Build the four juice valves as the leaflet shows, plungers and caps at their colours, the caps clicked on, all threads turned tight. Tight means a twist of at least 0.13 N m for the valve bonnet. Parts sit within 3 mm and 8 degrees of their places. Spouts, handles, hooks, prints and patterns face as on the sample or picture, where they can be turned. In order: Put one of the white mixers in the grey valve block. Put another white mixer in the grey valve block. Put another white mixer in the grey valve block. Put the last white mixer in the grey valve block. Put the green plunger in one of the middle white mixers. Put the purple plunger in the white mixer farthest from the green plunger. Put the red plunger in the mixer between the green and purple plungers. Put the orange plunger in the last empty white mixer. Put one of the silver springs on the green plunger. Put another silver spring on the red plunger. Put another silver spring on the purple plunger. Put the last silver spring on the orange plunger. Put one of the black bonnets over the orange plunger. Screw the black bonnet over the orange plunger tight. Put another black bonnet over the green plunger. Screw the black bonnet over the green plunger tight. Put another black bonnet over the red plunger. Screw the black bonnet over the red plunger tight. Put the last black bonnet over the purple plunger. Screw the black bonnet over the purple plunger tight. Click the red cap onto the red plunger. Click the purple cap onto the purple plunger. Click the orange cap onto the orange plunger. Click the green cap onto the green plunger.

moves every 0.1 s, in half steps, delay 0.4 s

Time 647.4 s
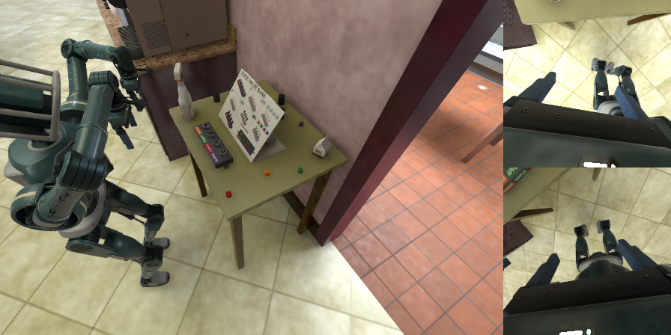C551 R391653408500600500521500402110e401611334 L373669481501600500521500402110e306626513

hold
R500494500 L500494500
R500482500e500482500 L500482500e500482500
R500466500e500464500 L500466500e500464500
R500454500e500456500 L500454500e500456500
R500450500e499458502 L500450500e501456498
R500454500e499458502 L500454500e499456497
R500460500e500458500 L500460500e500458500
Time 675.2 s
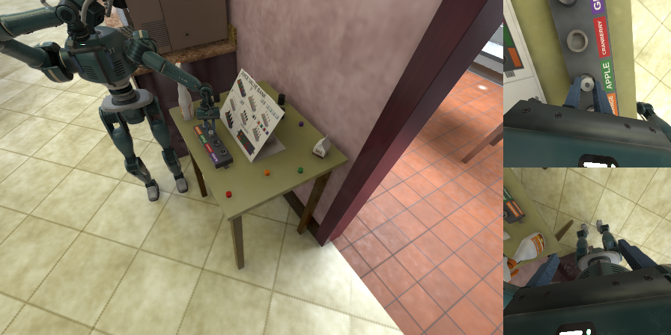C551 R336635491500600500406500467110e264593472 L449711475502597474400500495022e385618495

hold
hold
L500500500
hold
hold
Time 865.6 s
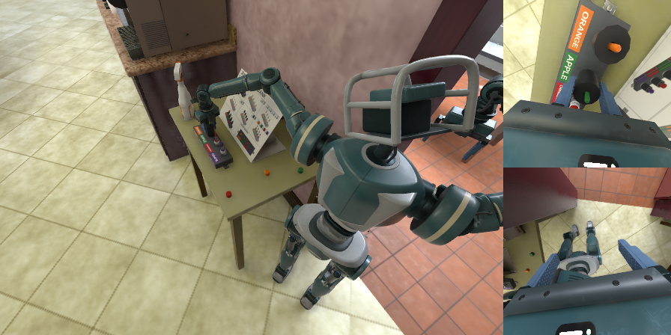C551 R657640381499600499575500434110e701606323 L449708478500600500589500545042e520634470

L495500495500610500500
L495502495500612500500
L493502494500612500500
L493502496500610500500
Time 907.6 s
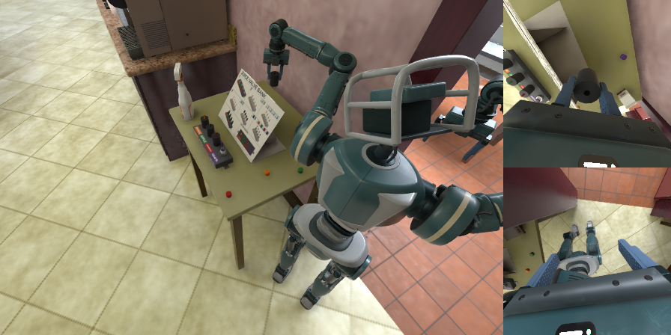C551 R657640380499600500575500434110e701606323 L527651506501600501598499481042e585614461

L427512428500464500500
L429528431500446500500
L432540434500432502500e465516524
L436548435498420501500e462522528
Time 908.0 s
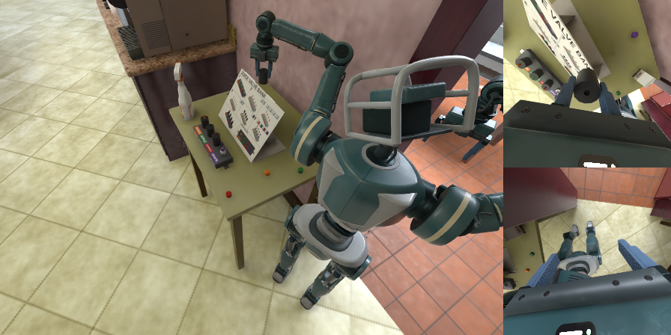C551 R657640380499600500575500434110e701606323 L512642491501600500595500468042e578604458

L440554436498414500500
L441562440500410500500
L443564440500408502500
L445564441500408502500
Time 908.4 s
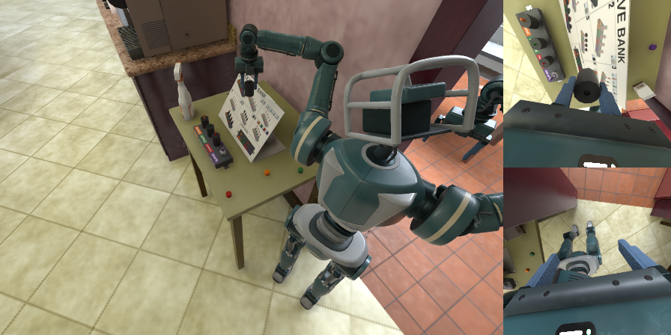C551 R657640380499600500575500434110e701606323 L497649476501600501599499512042e571605462

L446564443500408500500
L448564446500412500500
L449566448500416500500
L452566451500420500500
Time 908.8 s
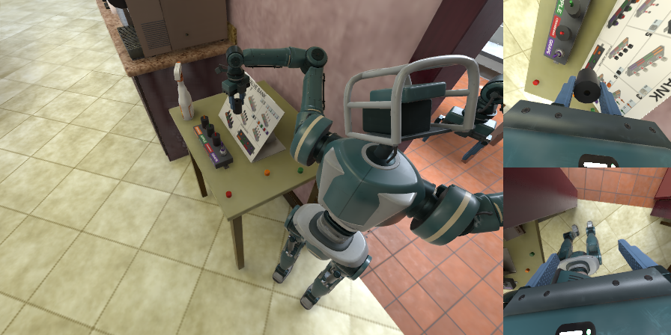C551 R657640381499600500575500434110e701606323 L484663463501600500568499573042e560614469

L457562456500428500500
L471552468500450502500
L484538482500472502500
L494520492500488500500
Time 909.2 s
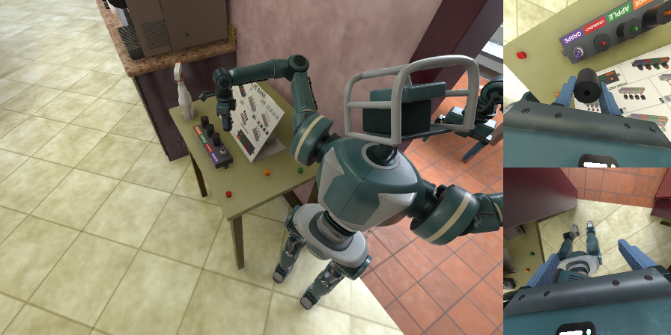C551 R657640380499600500575500434110e701606323 L472678451501600500508499600042e545623473

hold
hold
hold
hold
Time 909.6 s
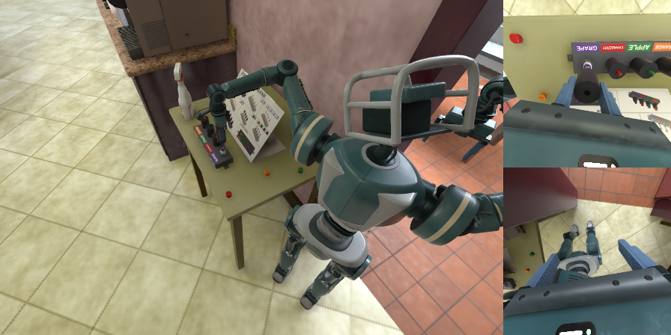C551 R657640380499600500575500434110e701606323 L467688445501600501475500597042e536628474

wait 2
L500514502
L500530502
L500542500
L500546498
L500544498
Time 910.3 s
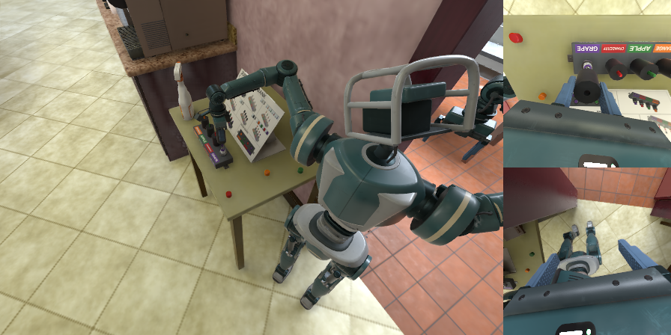C551 R657640380499600500575500434110e701606323 L467688445501600501475500597042e535628474

L500540500
L500530500
L500520500
hold
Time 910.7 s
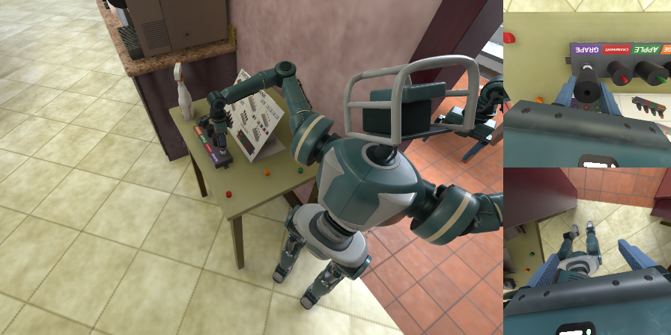C551 R657640380499600500575500434110e701606323 L467698445501600501475500597042e534630474

L500502500
hold
hold
L500508500
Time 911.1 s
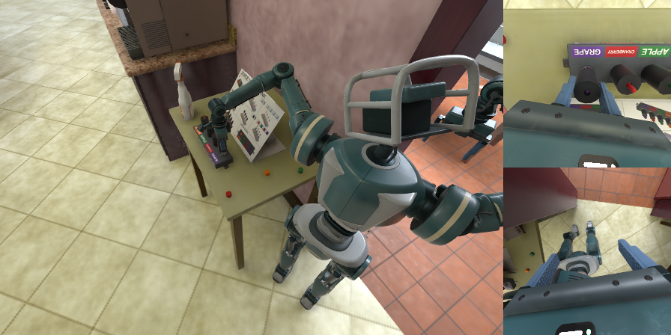C551 R657640381499600500575500434110e701606323 L466704445501600501475500597042e533631474

L500518500
L500518500
L500516500500504500500
L500508500500526500500
L500504500500552500500
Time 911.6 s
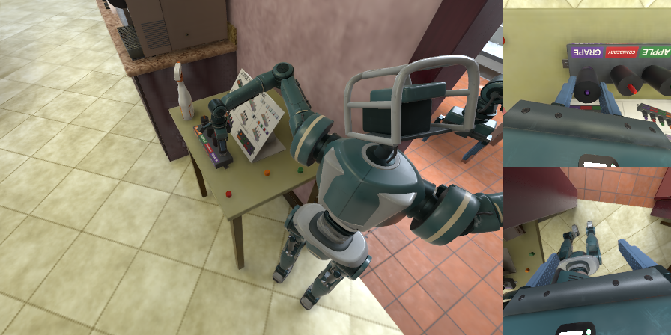C551 R657640380499600500575500434110e701606323 L467705446501600501475499597042e533631474

L500504500500578500500
L500504500500594500500
L500504500500602500500
L500504500500604500500
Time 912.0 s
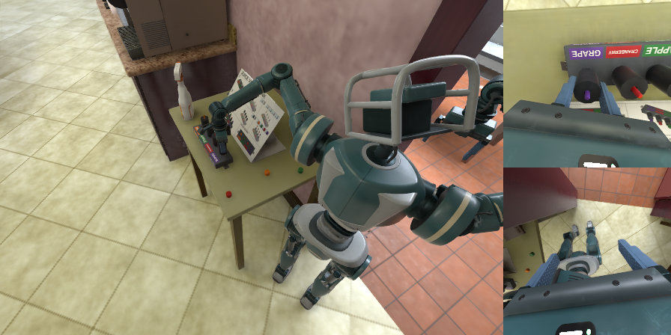C551 R657640380499600500575500434110e701606323 L466707446501600501483499599042e532631473

L502504499500604500500
L502504499500604500500
L500504498500604500500
L500504498500606500500
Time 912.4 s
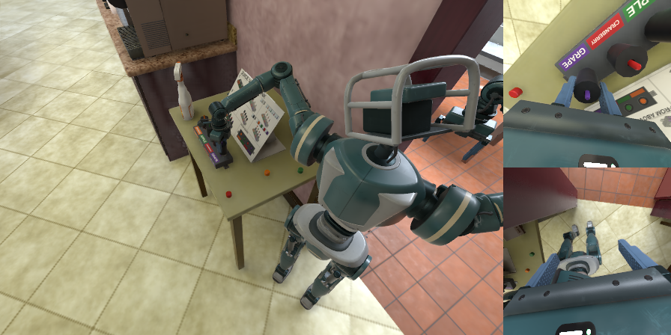C551 R657640380499600500575500434110e701606323 L466707446501600501547499588042e532630473

L500504498500606500500
L500504498500604500500
L502504499500604500500
L502504499500604500500
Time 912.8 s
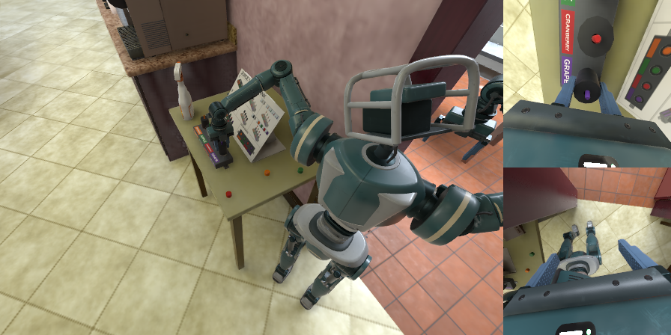C551 R657640380499600500575500434110e701606323 L466708446501600501596499529042e531628472

L500504498500604500500
L500504498500604500500
L500504498500604500500
L502504500500604500500
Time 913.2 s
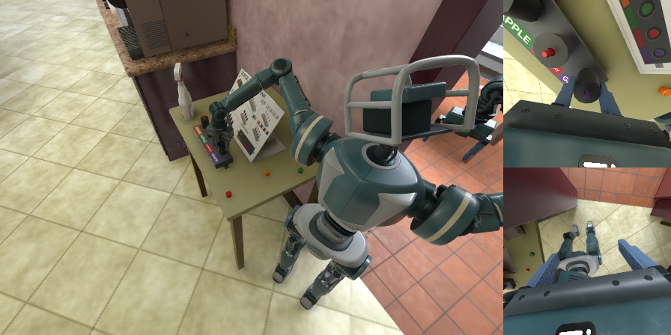C551 R657640380499600500575500434110e701606323 L466708446501600501588500452042e531625472

L502504500498604500500
L502504500500604498500e493492494
L502504500500604498500
L502504500500604500500
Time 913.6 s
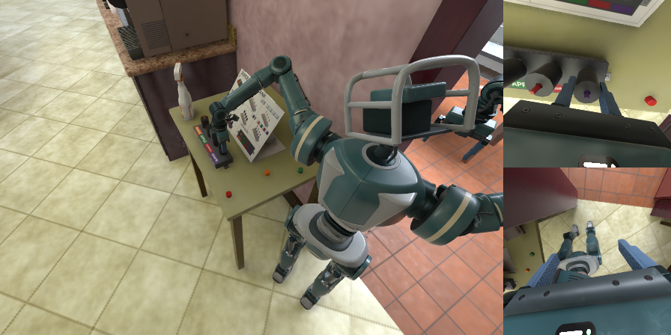C551 R657640380499600500575500434110e701606323 L466708446501600501529501404042e530622470

L502504500500606500500
L502504500499606498500
L502504500498604500500
L502504500500604500500
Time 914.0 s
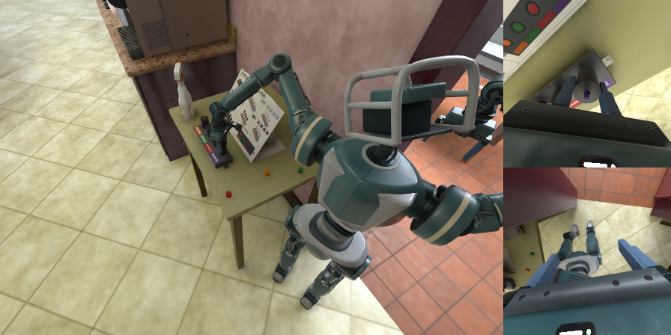C551 R657640380499600500575500434110e701606323 L466708446501600501453501412042e529620469

L502504500500604498500
L502504500500604498500
L504504501500604500500
L504504501500602498500
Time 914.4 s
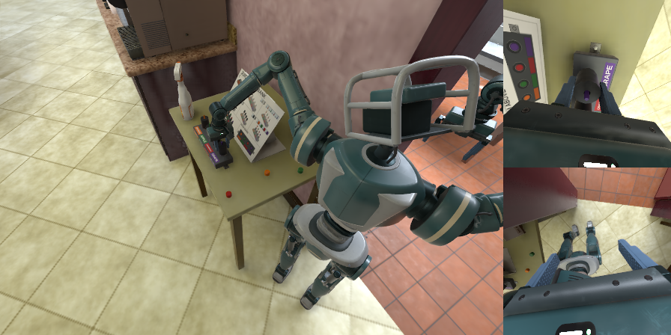C551 R657640380499600500575500434110e701606323 L466708445501600501404501472042e528616467

L504504501500588498500
L504504501500568500500
L504504501500538498500
hold
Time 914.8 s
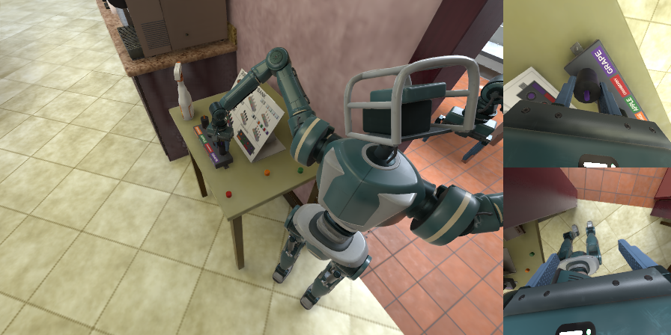C551 R657640380499600500575500434110e701606323 L466708445500600501412500547042e526612464

hold
L504504501500474498510
L504504501500444500508
L500502500498418500500
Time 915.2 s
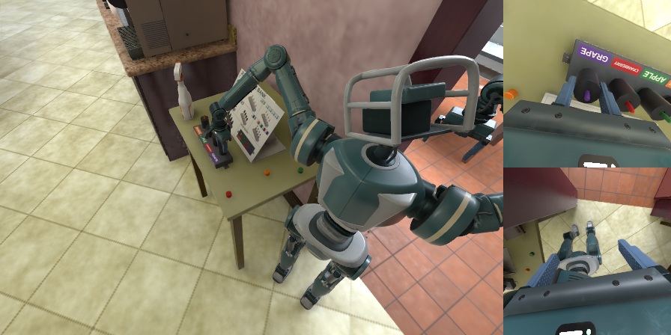C551 R657640380499600500575500434110e701606323 L466708445500600501445500584042e524608462

L500500500500400500500
L500500500500392500500
L500500500500392500500
L500500500500392500500e510526517
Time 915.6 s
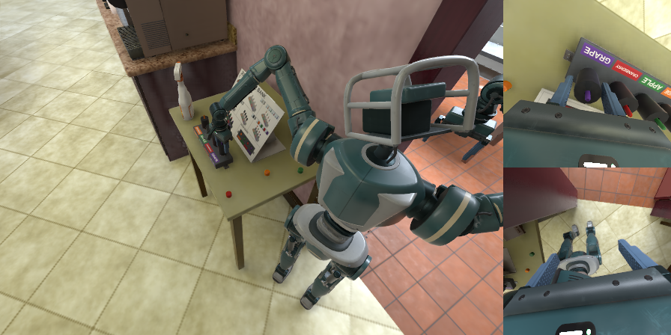C551 R657640380499600500575500434110e701606323 L467708446500600500424500565050e525611463

L500500500500392500500
L498500500500390500500
L498500500500390500500
L500498498500392500500
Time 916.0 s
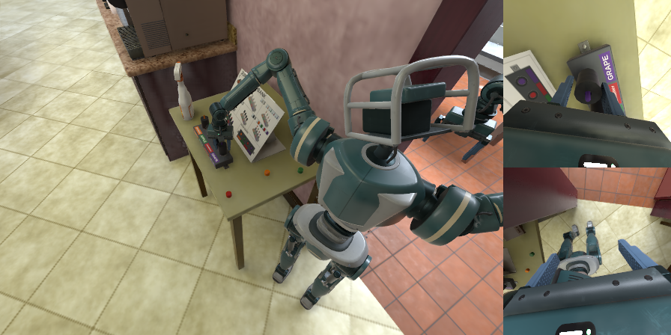C551 R657640380499600500575500434110e701606323 L467708446501600500400501501050e527614466

L500498500500392500500
L500500500498392500500
L500500500498392500500
L500500500500392502500
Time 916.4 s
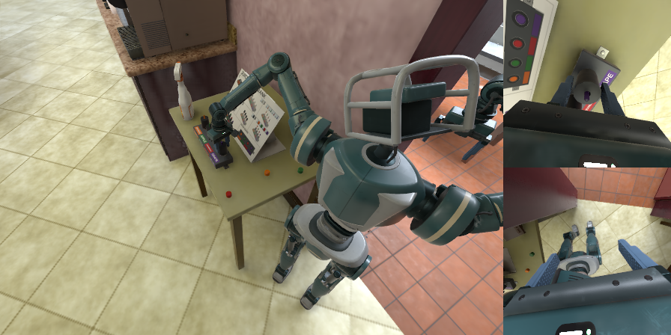C551 R657640380500600500575500434110e701606323 L466708445501600501432501426050e528619469

L500500500500392502500
L500500500500392500500
L500500500500392500500
L500500500500392500500
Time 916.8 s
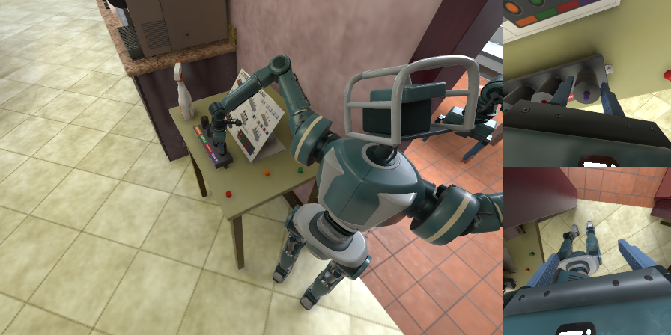C551 R657640380499600500575500434110e701606323 L466708445501600500508500400050e529622470

L500500500500390500500
L500500500500390500500
L500500500500392500500
L500500500500392500500
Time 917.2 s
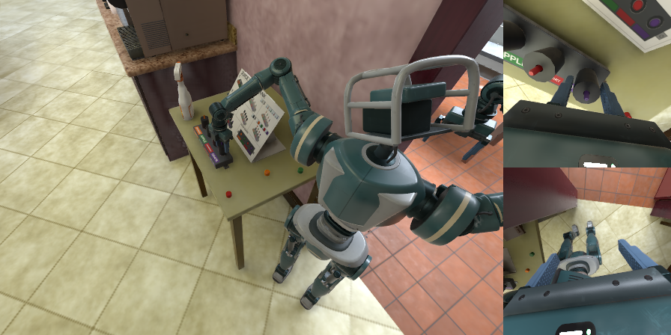C551 R657640380499600500575500434110e701606323 L467708445501600501584500446050e531626472

L500500500500392500500
L500500500500392500500
L500500500500392500500
L498498500500392500500
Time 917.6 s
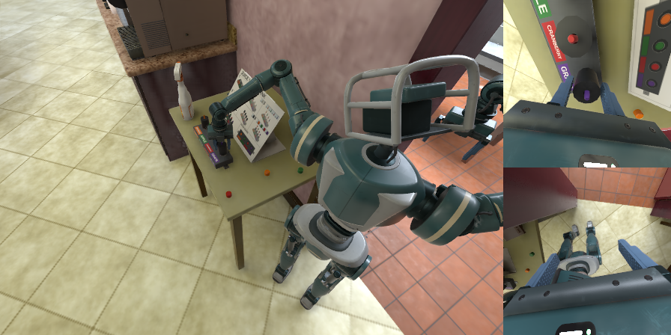C551 R657640380499600500575500434110e701606323 L467708445501600501599499516050e531628472

L498498500500394500500
L500500500500408500500
L500500500500434500489
L500500500500490500500
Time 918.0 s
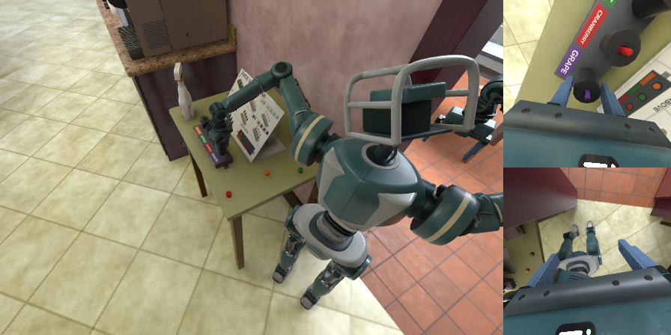C551 R657640380499600500575500434110e701606323 L467708446501600501556499583050e532630473

L500500500500544500500
L500500500500580500500
L500500500500600500500
L500500500500608500495
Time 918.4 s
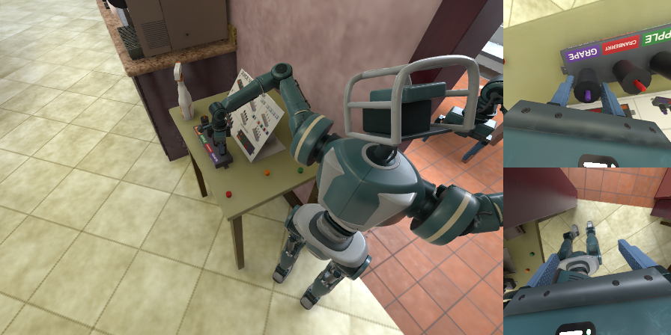C551 R657640380499600500575500434110e701606323 L466708445501600500492500600046e532632473

L500500500500608500500
L500500500500608500500
L500500500500608500500
L500500500500608500500e497494497
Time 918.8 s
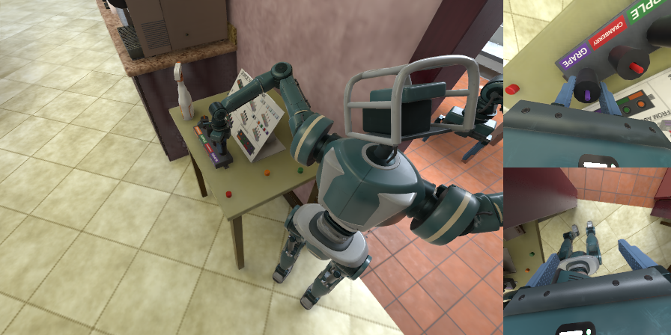C551 R657640380499600500575500434110e701606323 L466708446501600500543499590042e532630473

L500500498500608498500
L502500499500610500500
L502500500500610500500
L502500500500608498500
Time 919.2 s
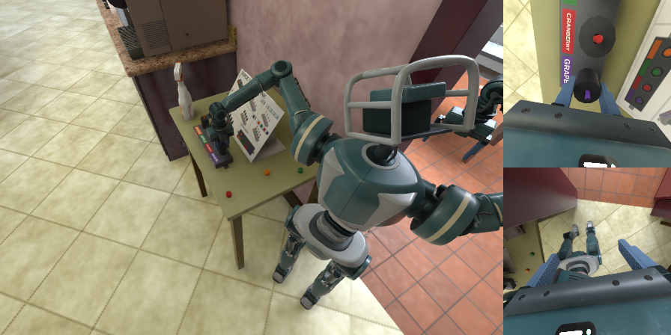C551 R657640380499600500575500434110e701606323 L466708446501600501595499530042e531628472

L502500499500608498500
L502500499500608500500
L502500499498608500500
L502500500499608498500
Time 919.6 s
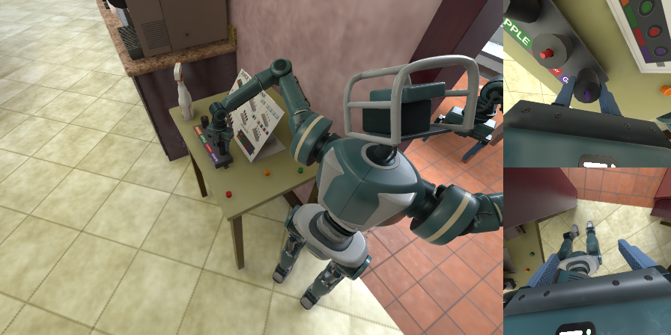C551 R657640381500600500575500434110e701606323 L466708446501600501587500450042e531626472

L502500500499610498500
L502500500498610500500
L502500499498608500500
L502500500498608500500
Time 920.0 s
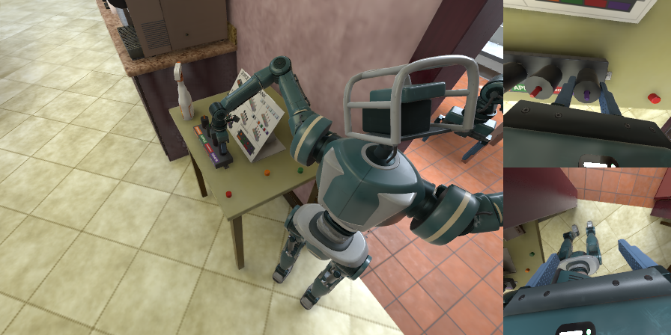C551 R657640381500600500575500434110e701606323 L466708446501600501523501403042e530623471

L502500500498608500500
L502500500500610500500
L502500500500610500500
L502500500498608500500
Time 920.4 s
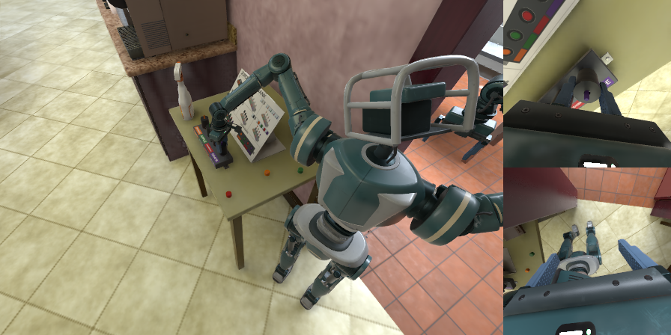C551 R657640380500600500575500434110e701606323 L466708446501600501444501417042e529619469

L502500500500608500500
L502500500500608500500
L504500501500606500500e495484488
L504500501500590500500
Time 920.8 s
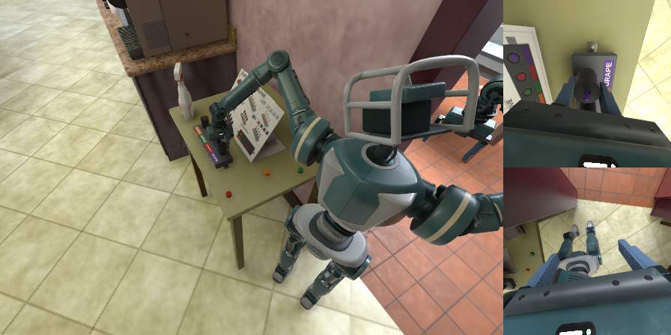C551 R657640380500600500575500434110e701606323 L466708445501600501401501486042e527615467

L504500501500570500500
L504500501500540498500
hold
hold
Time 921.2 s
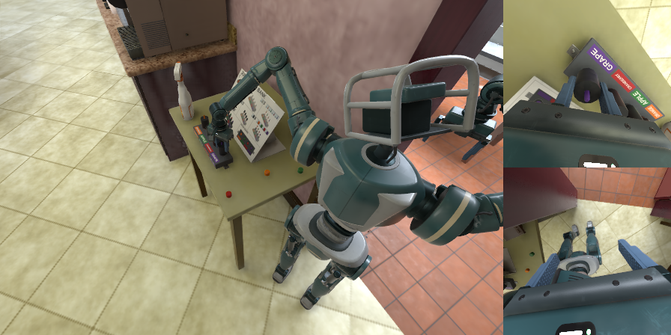C551 R657640380500600500575500434110e701606323 L466708445500600501422500562042e525611464

L504500501500472500510
L504500501500442500508
L502500500500416500500
L500500500500398500500
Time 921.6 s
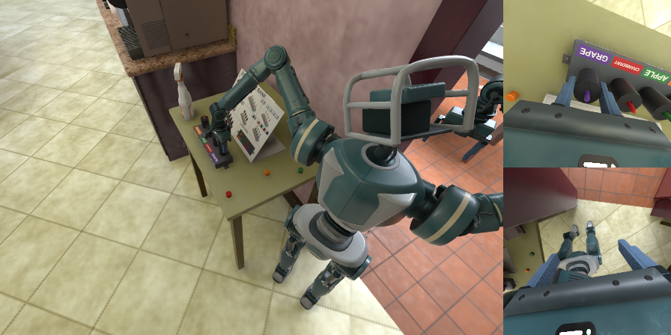C551 R657640380500600500575500434110e701606323 L466708445500600501447500585042e524609462

L500500500500392500500
L498500500500392500500
L500500500500392500500
L500500500500392500500
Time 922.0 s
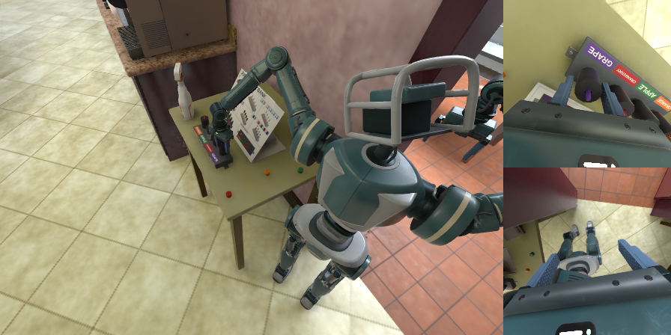C551 R657640380499600500575500434110e701606323 L467708446500600500419500558050e526612464

L500500500500390500500
L500500500500390500500
L500500500500392500500
L500500500500392500500
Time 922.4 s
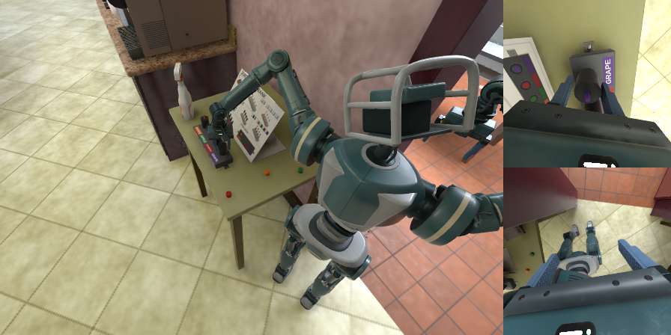C551 R657640380500600500575500434110e701606323 L467708446501600500402501480050e527616467

L499500498498392500500
L498500500498392500500
L500500502500392502500
L500500500500392502500
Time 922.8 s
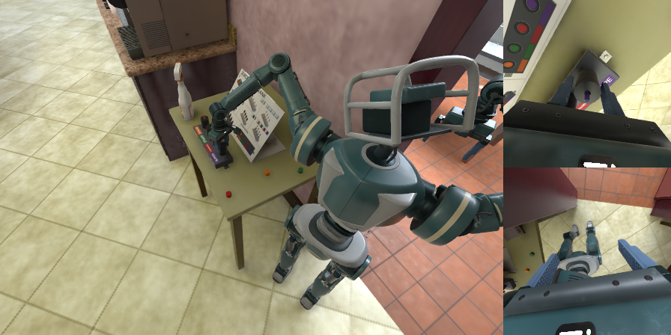C551 R657640380499600500575500434110e701606323 L467708446501600501458501409050e529621469

L500500500500392500500
L500500500500390500500
L500500500500390500500
L500500500500392500500
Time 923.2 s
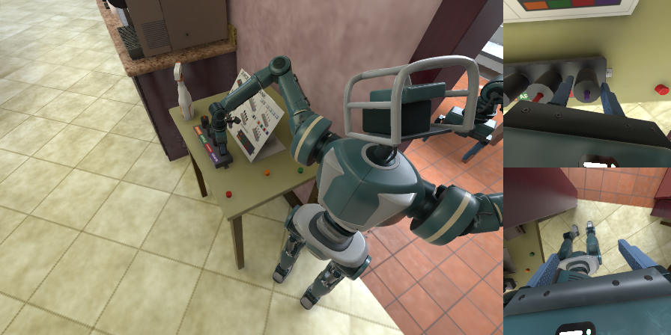C551 R657640380500600500575500434110e701606323 L466708446501600500528500404050e530623471

L500500500500392500500
L500500500500392500500
L500500500500392500500
L500500500500392500500
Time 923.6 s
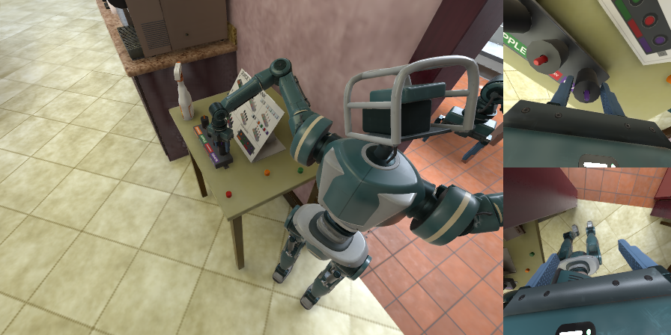C551 R657640380499600500575500434110e701606323 L466708446501600501590499456050e531626472

L500500500500392500500
L500500500500392500500
L500500500500390500500
L500500500500394500500
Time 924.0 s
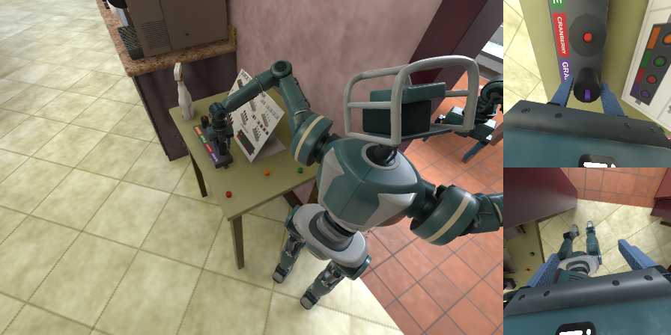C551 R657640380499600500575500434110e701606323 L466708446501600501589499545050e531629473

L500500500500410500500
L500500500500436500489
L500500500500488500500
L500500500500542500500
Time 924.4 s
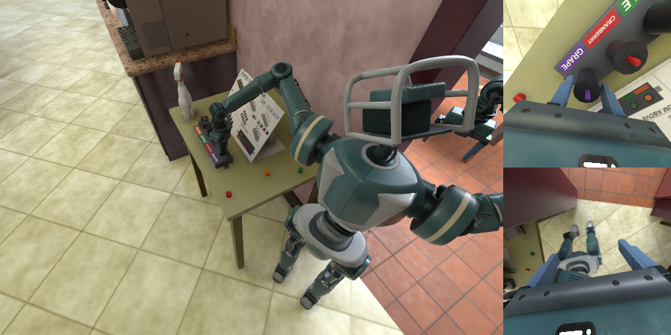C551 R657640380499600500575500434110e701606323 L466708446501600501537499593050e532631473

L500500500500580500500
L500500500500600500500
L500500500500608500496
L500500500500608500500e500498500
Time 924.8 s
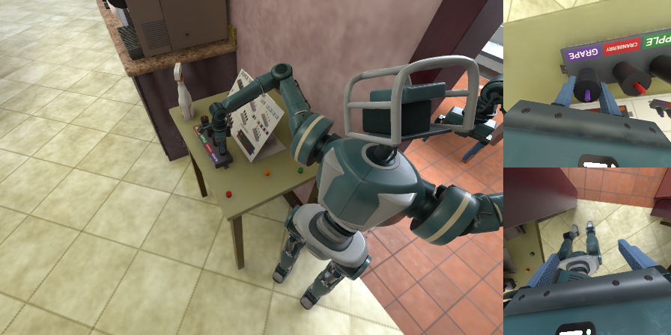C551 R657640381499600500575500434110e701606323 L467708446501600500495500600042e532632473

L500500500500608500500
L500500500500610500500
L500500500500610500500
L500500500500608500500
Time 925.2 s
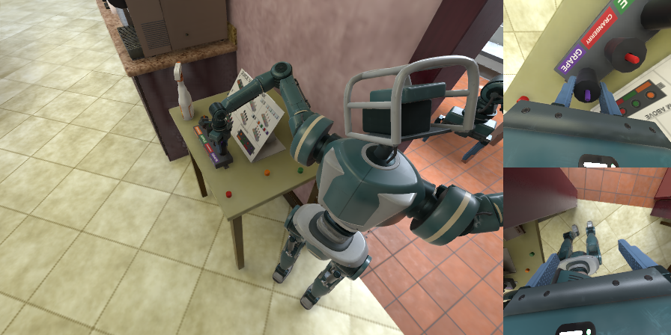C551 R657640380499600500575500434110e701606323 L466708446501600501560499580042e532630473

L502500500500608500500
L502500500500608500500
L502500500500608498500
L502500500500610500500
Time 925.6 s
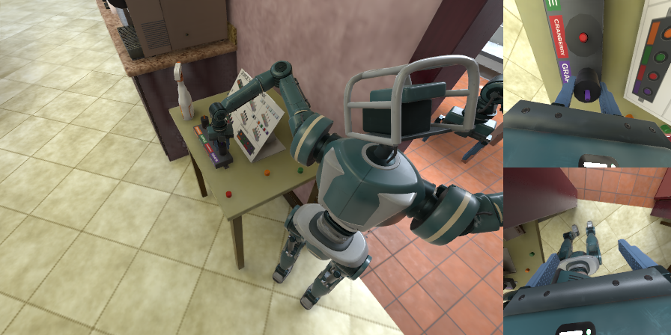C551 R657640380499600500575500434110e701606323 L466708446501600501600499510042e531629473

L502500500500610500500
L502500500500608498500
L502500500500608500500
L502500500500608500500
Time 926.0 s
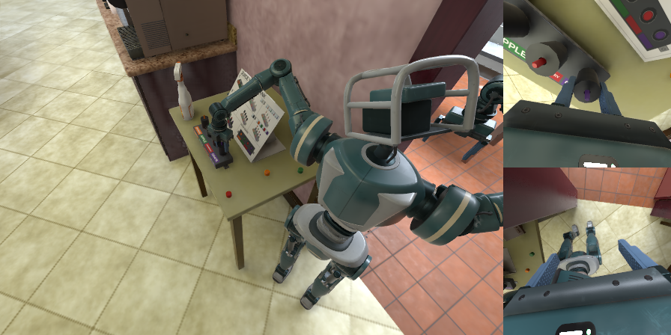C551 R657640380500600500575500434110e701606323 L466709446501600501575500434042e530626472

L502500499499608498500
L502500499498610500500
L502500499500610500500
L502500499500608500500
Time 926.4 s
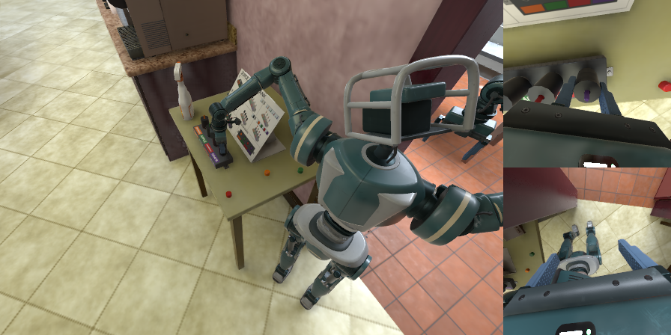C551 R657640380500600500575500434110e701606323 L466709446501600501502501400042e530623471

L502500499498608500500
L502500499500608500500
L502500499500608500500
L502500499500610500500
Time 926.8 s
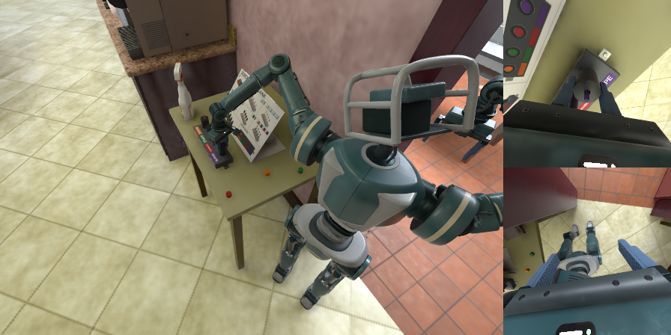C551 R657640381500600500575500434110e701606323 L466709446501600501421501439042e528619469

L502500499500610500500
L503500505500610498504
L505500505500596500500
L505500503500576500500
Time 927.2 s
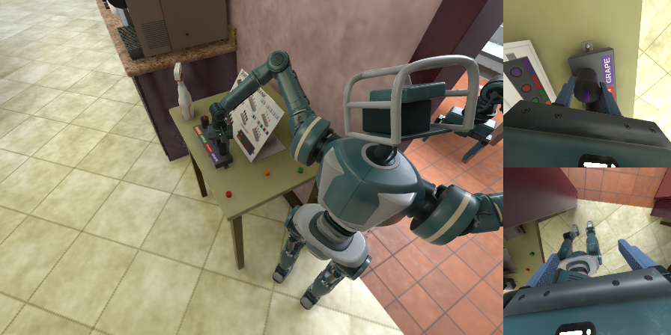C551 R657640381500600500575500434110e701606323 L466709446501600501400501506042e527616467

L502500500499546498500
hold
hold
hold
